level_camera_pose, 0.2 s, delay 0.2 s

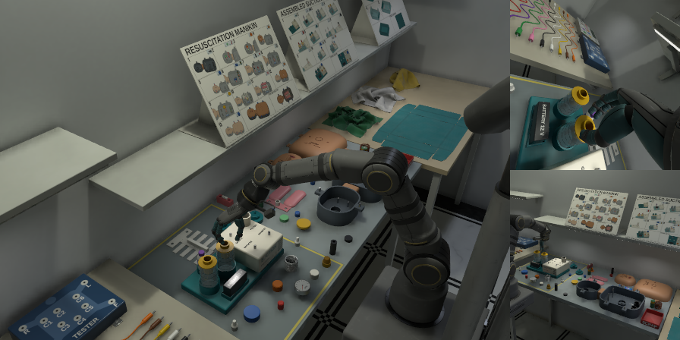R -75 850 948, -3 100 -1, -98 -3 -19, 30, tips 13 18 104, 20 60 105, 6 61 105. Base. Camera 1018, 0 55 84, 100 0 0
R481713487497600499402497481030t500500500i500500500m500500500 B500500500

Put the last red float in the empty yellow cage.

R499724474499600499414498449029
